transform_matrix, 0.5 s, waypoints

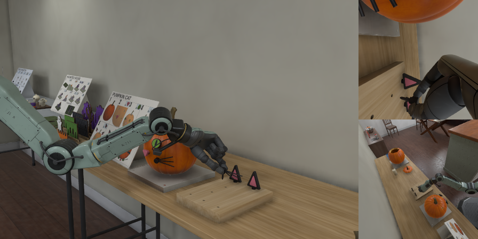R 871 -54 851, 63 -34 -69, 53 84 7, 4, tips 19 39 148, 21 71 150, 8 52 77, -13 50 69. Base. Camera 661 -1172 1244, 6 98 -20, 100 -6 1
matrix: -0.560 0.534 0.633 0.871 0.416 0.843 -0.342 -0.054 -0.716 0.072 -0.694 0.851; gripper: 0.004; thumb: 0.019 0.039 0.148; index: 0.021 0.071 0.150; middle: 0.008 0.052 0.077; ring: -0.013 0.050 0.069
base: 0.000 0.000 0.000

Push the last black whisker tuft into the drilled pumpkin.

matrix: -0.513 0.708 0.485 0.822 0.707 0.669 -0.230 -0.067 -0.487 0.225 -0.844 0.878; gripper: 0.000; thumb: 0.021 0.051 0.145; index: 0.023 0.059 0.146; middle: 0.008 0.053 0.076; ring: -0.013 0.051 0.068
